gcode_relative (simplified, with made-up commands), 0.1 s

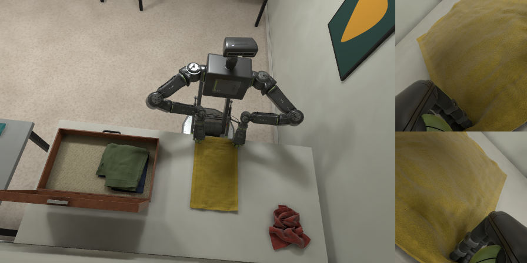R 364 -122 18, 1 -1 -100, 99 15 1, 3, tips 15 35 126, 22 52 126, 4 54 126, -13 52 121, -27 49 109. L 369 112 18, 0 0 -100, -99 13 0, 4, tips 15 -34 126, 21 -53 126, 4 -53 126, -13 -47 121, -28 -50 109. Base. Camera 1045 -246 1516, -44 6 -90, -7 99 10

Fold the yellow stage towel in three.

T1 G91 G1 X0.0 Y0.0 Z0.0 A0.0 B0.0 C0.0 S0.0
T1 M100 (thumb) 1.1 10.8 -3.6
T1 M100 (index) -1.1 -5.2 -2.1
T1 M100 (middle) 0.4 -0.7 -1.4
T1 M100 (ring) 0.0 -1.2 0.0
T2 G91 G1 X0.0 Y0.0 Z0.0 A0.0 B0.0 C0.0 S0.0
T2 M100 (thumb) 0.5 -6.4 -2.4
T2 M100 (index) -0.3 3.0 -1.3
T2 M100 (middle) -0.2 0.6 -1.1
